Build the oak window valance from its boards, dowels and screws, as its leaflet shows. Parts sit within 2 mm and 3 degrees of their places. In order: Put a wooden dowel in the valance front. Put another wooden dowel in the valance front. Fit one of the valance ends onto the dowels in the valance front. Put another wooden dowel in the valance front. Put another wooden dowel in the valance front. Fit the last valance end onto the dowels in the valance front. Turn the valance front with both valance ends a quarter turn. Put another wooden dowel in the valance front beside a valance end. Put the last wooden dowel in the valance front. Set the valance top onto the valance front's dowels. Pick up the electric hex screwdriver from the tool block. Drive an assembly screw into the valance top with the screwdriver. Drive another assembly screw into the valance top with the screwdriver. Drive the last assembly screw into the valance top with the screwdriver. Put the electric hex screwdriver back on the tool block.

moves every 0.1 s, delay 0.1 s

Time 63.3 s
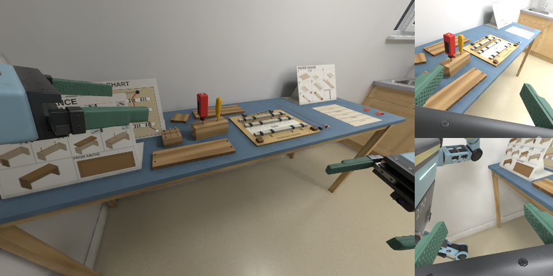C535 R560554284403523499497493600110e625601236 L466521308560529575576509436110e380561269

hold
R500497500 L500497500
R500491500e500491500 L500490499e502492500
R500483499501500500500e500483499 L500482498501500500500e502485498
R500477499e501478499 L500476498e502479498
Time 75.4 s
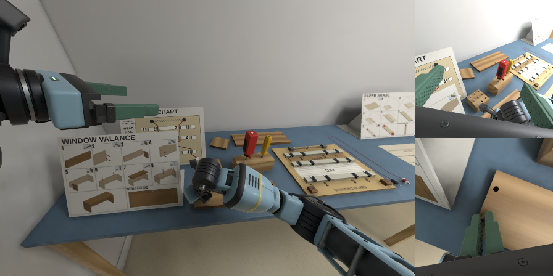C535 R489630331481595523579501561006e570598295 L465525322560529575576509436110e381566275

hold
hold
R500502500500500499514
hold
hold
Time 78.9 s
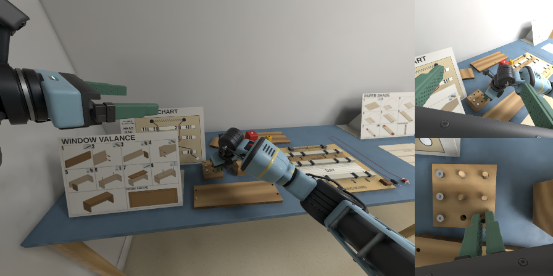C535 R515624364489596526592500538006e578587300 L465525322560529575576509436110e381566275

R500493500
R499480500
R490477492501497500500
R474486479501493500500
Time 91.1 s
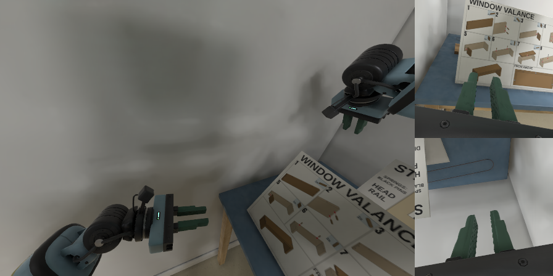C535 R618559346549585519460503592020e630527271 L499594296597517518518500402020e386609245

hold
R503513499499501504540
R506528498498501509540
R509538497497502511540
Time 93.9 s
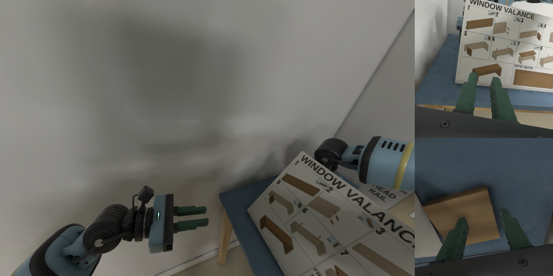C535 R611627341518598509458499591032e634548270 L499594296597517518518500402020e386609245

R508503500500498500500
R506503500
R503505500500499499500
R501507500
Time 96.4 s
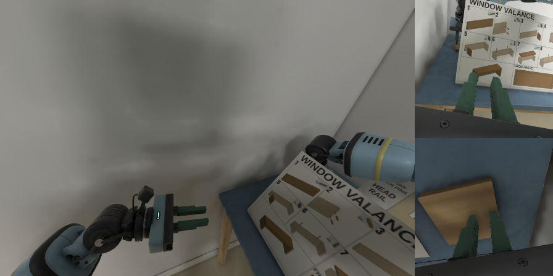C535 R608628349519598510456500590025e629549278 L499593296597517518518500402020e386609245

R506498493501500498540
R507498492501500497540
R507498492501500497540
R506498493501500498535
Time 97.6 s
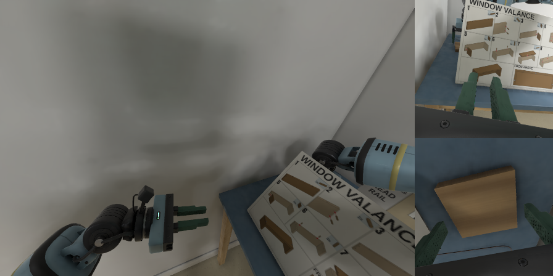C535 R613630343524596512456500590110e633549272 L499594296597517518518500402020e386609245

R500514501501500500500
R500509499
R500503499
hold
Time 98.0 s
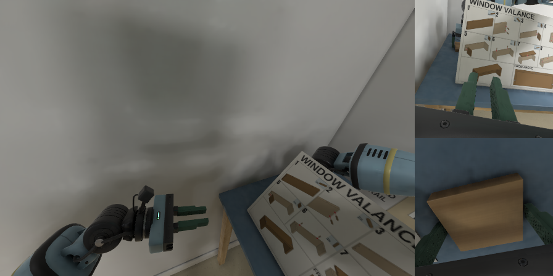C535 R613635343525596513456499590110e631550274 L499594296597517518518500402020e386609245

hold
R500500500500500500475
hold
hold
hold
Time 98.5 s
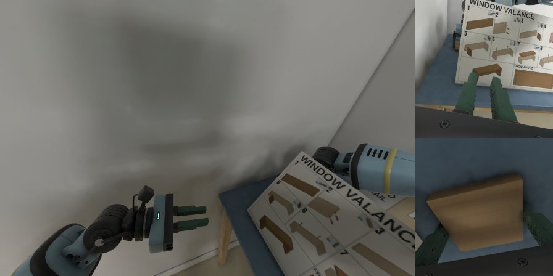C535 R613635343525596513456499590099e631550274 L499594296597517518518500402020e386609245

R500492500
R501479500
R504465502
R508454503
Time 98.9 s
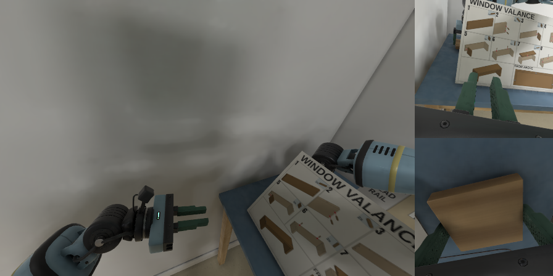C535 R613629343525596513456499590099e632549273 L499594296597517518518500402020e386609245

R512448503
R513447504
R513448504500500499500e502486495
R511447504500500498500e500484497
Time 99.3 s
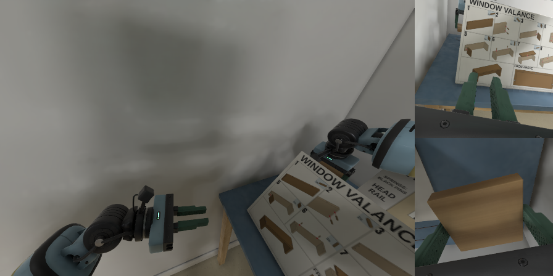C535 R618606345524596513456499590099e635544268 L499594296597517518518500402020e386609245

R508446503501500496500e499486499
R505446502502500493500e498485500
R503446500503500490500e496484503
R500444500504500488500e494483503
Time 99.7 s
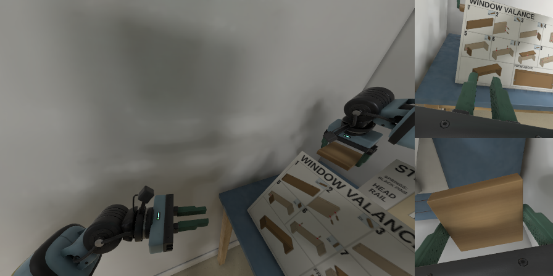C535 R622582346532594515456500590099e635537266 L499594296597517518518500402020e386609245

R498446499504501488500e493482505
R496447499504501488500e492481505
R495452499504500489500e491481506
R496463499503500490500
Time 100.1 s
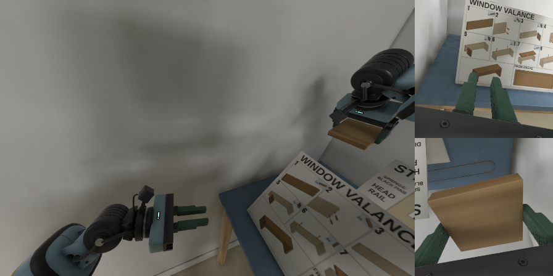C535 R621559345548586520457503590099e632530268 L499594297597517518518500402020e386609245

R498476499502500493500
R499490500
R500497500
hold
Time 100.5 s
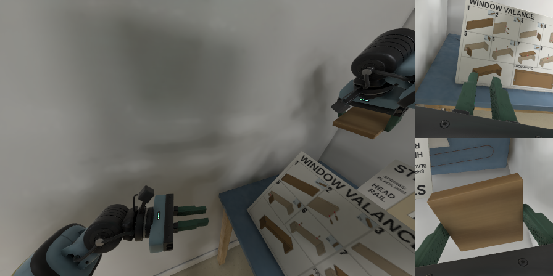C535 R620550345554581522457504590099e630525270 L499594297597517518518500402020e386609245

hold
B499499498
B495497492
B489494483
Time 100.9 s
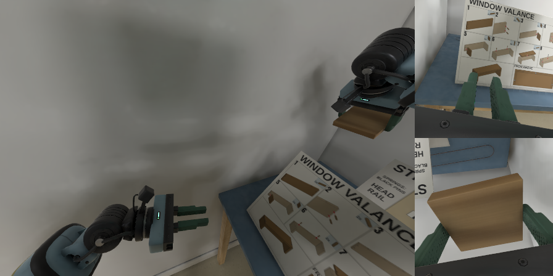C535 R620550345554581522457504590099e630525270 L499594296597517518518500402020e386609244

B483491473
B477487465
B472484457
R501500499 B467482450
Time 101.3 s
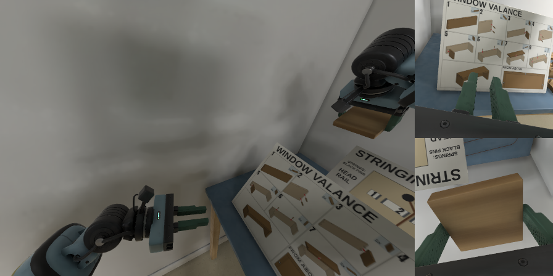C535 R620550345554581522457504590099e628525273 L499594296597517518518500402020e385609244

B462481443
B458479437
B455477431
B452476427
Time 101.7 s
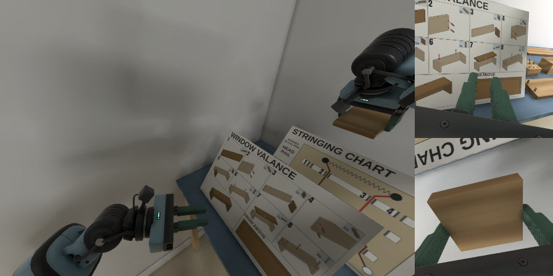C535 R620550345554581522457504590099e627525275 L499594296597517518518500402020e384609244

B450475424
B448474421
B448474420
B447474420
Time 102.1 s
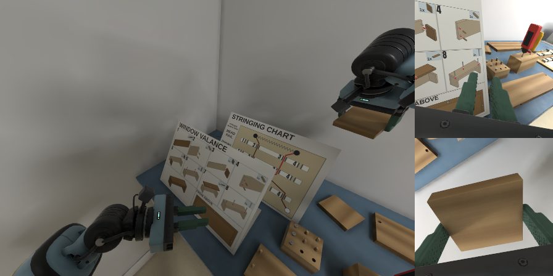C535 R620551345554581522457504590099e626525276 L499594296597517518518500402020e383609244

B447474420
B449475422
B451476425
B453476429
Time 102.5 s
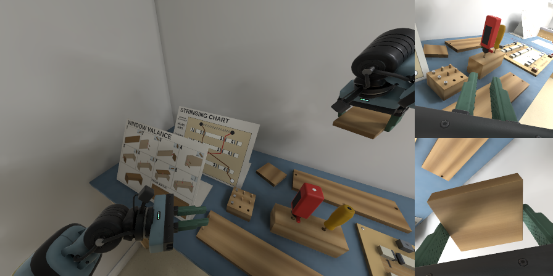C535 R620551345554581522457504590099e626525276 L499594297597517518518500402020e383609244

B456477433
B460479439
B465482445
B470484452
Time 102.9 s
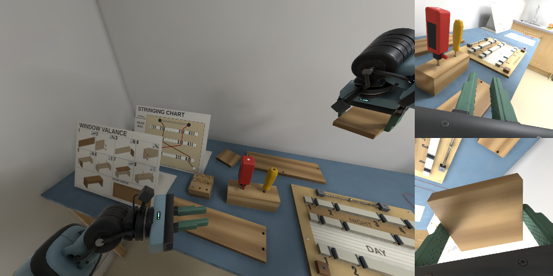C535 R620551345554581522457504590099e627525274 L499594297597518518518500402020e384609244

B474486460
B479488468
B485492477
B491495485
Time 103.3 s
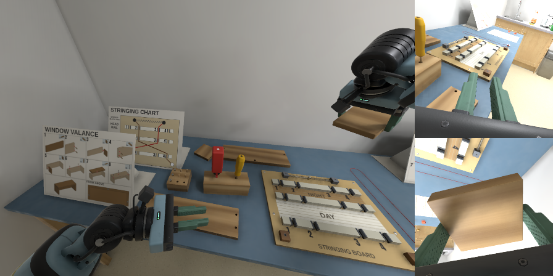C535 R620550345554581522457504590099e629525270 L499594297597518518518500402020e385609245

hold
hold
hold
hold
